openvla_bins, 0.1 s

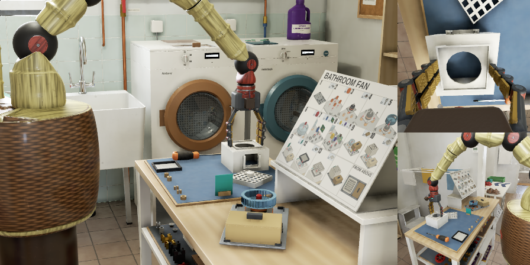R 163 32 2026, 0 97 24, -96 7 -27, 97. Base. Camera 616, 0 -97 -24

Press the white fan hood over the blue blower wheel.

128 126 127 128 128 128 165 128 128 128
